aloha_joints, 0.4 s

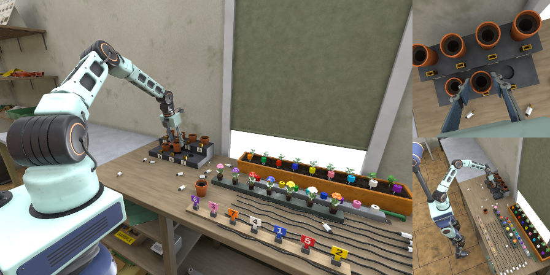R joints -38 57 -34 76 35 41 -4, 679 187 103, 28 1 -96, 1 -100 0, 53. Torso joints 442. Base. Camera -146 -483 516, 81 47 -35, 50 -87 -1
[-0.657, 0.993, -0.587, 1.331, 0.616, 0.713, -0.071, 0.39, 0.442, 0.000, 0.000, 0.000]

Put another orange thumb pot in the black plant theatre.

[-0.644, 1.027, -0.565, 1.327, 0.626, 0.678, -0.077, 0.35, 0.442, 0.000, 0.000, 0.000]
